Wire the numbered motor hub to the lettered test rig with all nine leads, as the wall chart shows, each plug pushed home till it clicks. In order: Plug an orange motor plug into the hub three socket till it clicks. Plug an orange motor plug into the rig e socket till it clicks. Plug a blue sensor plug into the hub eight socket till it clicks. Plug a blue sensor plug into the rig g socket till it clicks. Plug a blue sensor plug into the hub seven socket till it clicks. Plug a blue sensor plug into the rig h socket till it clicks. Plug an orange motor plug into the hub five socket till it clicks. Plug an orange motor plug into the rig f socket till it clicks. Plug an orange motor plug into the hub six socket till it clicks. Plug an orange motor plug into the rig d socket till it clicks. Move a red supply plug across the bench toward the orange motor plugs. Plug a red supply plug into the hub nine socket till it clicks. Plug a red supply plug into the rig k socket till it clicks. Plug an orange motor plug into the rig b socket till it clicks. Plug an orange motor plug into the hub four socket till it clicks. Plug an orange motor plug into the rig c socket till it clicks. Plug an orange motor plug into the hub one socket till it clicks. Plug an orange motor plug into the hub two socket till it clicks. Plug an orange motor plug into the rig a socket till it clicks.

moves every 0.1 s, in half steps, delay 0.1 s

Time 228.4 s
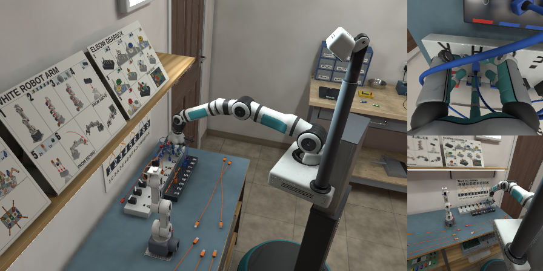C532 R470808687485598512410491457043t500471647i527491647m517525647r483524646l473491647e562704635

Rm500497500
Rt500501500i499500500m499498500l501500500
Rt500505500i496501500m497496500r501497501l504501500
Ri495502500m496496500r502497501l505501500
Rt500506500i495502500m496495500r502496500
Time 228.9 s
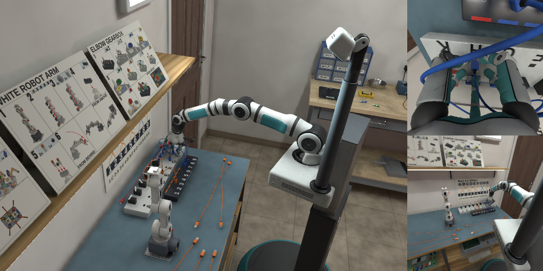C532 R470808687485598512410491457036t500475647i524492647m515521647r484522647l476492647e562704635

R503498499t500506500i495502500m496495500r504495500l505502500
Rt500505500i495502500m497495500r504495500l505502500
Rt500506500i495502500m496495500l505502500
Rt500506500i495502500m496495500r504495500l505502500
Rt500506500i494502500m496495500r504495500l505502500
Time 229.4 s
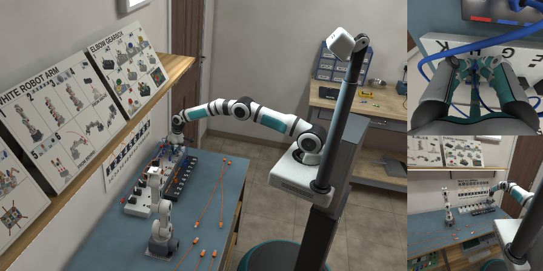C532 R470808687485598512410491457019t500483647i518495647m510514647r489516647l482494647e562704635

Rt500506500i494502500m496495500r504495500l505502500
Rt500500499i494502499m496494499r504495499l506502499
Ri498500499m499498499r504494499l502500499
R502498501t500510495i488504493m493489492r507490493l511503493
Rt500521488i475508482m484478481r515479482l525508482
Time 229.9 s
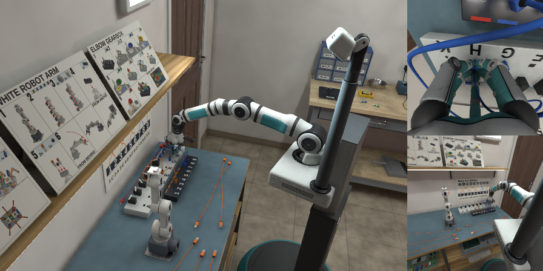C532 R470808687485598512410491457010t500485647i514495647m507510647r493510647l486495647e562704635

Rt500529480i464512469m478470468r521471469l535512470
Rt500529479i463512468m478469467r521470468l536511469
R502496501r520471469
hold
R501496503
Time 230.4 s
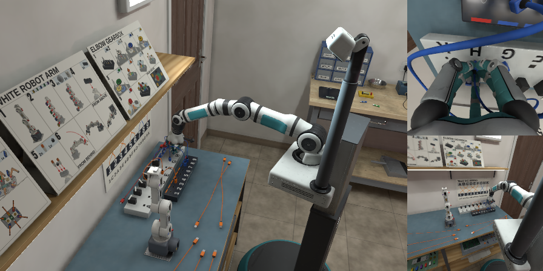C532 R471808687485598512410491457006t500488646i512497646m505509646r494509646l488497646e562704635

hold
hold
R502496501
hold
hold
hold
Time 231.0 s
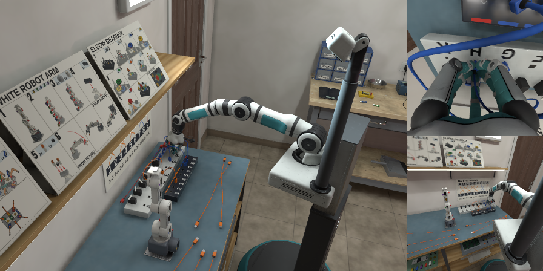C532 R471808687485598512410491457006t500488646i512498646m505509646r494509646l488497646e562704635

R502498501
hold
R502500501
R502504501
R504508501
R506512500
R506516500
R506520500
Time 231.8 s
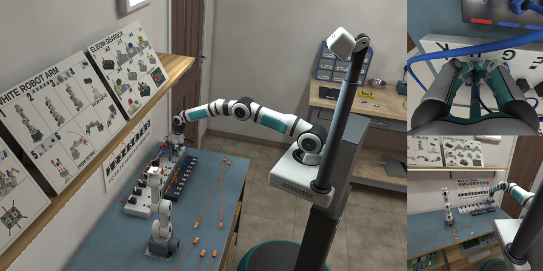C532 R471809687484598512410491457006t500488646i512498646m505509646r494509646l487497646e562705635

R506522500
R506522500
R507522498
R507524498
hold
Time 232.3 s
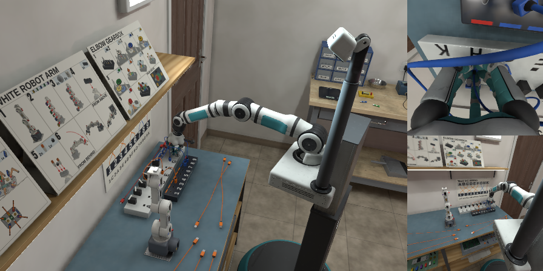C532 R471810687484598512410490457006t500488646i512498646m505509646r494509646l487497646e562706635

hold
R508526501
hold
hold
R504512500t500527481i466509471m480470470r519472471l534510471
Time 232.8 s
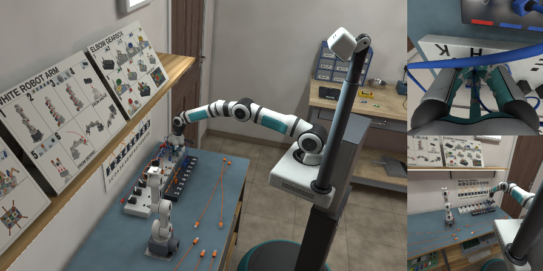C532 R471810687484598512410490457006t500488646i512498646m505509646r494509646l487497646e562706635

R503500499500500500500t500515489i478505483m488481482r512482483l522506483
R503498499t500497497i499498496m502500496r499500496l501499496
Rt500487501i512494501m510511501r491511501l489495501
R504496500t500486501i514494501m511513501r490513502l487495501
Rt500488502i514494502m511514502r490513503l487495502
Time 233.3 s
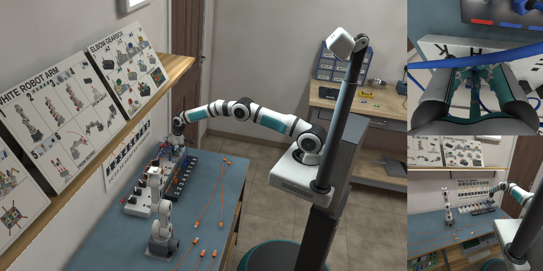C532 R471810687484598512410491457026t500478646i520494646m512516645r488516645l480493646e562705635

R504494501t500496500i506498501m506508501r496506501l494498501
R502494501r500501500l499500500
R503494499t500501500i499501500m502502501l501501500
R503492499m501501501
R503488499m500500501
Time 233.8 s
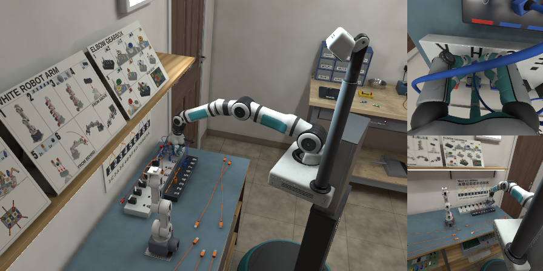C532 R471809687484598512410491457039t500474646i526492646m517524647r485522646l475492646e562704635

R502480501t500497500i502499500m502502500r498502500l498499500
R504472501t500494500i505498500m504504500r496504500l495498500
R504462500m504505500
R507444498
R510426497
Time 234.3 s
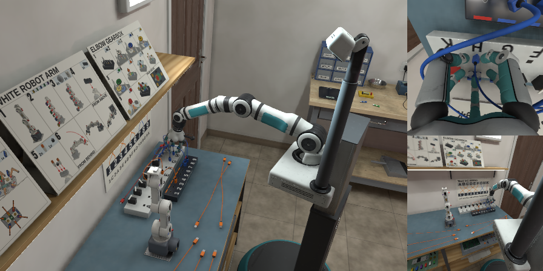C532 R471798687484598512410490457049t500468646i530490646m521528647r481525646l470490646e563697634

R511418498
R511420498m499499500
R509422499m498498499
R509420499
R510420497m498498500
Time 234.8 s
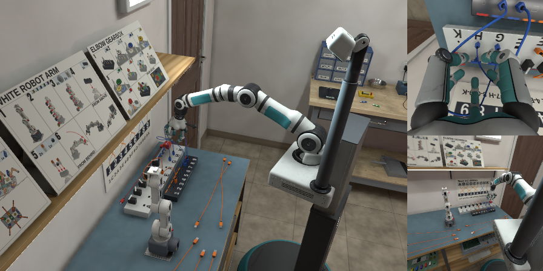C532 R473780687484598512410491457048t500468646i530490646m520527646r482524646l470490646e567683632

R510422502501500503500m499499500
R515454517508500507500
R524498533515498510500t500501500i499500500m499499500r501500500
R538536540522492515500t500503499i496501499m497496499r503497499l504501499
R553556540526488516500t500501500i499500500m499499500r501500500l501500500
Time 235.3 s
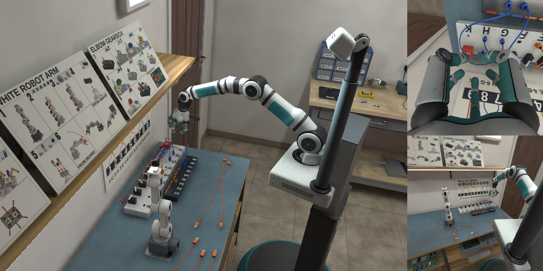C532 R479775694474594524413488452044t500469646i529490646m518524646r482524646l471491646e573672631

R572542535525486503500t500504499i495502498m497495498r503496498l506502498
R584518526519486484500t500499501i501500501m501501501r499501501l499500501
R586506516515488473500
R583508502515488467500
R583518489515488467500
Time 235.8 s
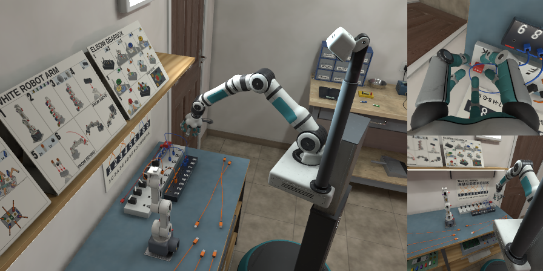C532 R501780698487592537420512441045t500469647i529491647m518524647r482525647l471491647e579664631

R586526482515486467500m500501500
R592532478515484467500
R596532475514484469500
R596536473514482469500
R596536473512482468500
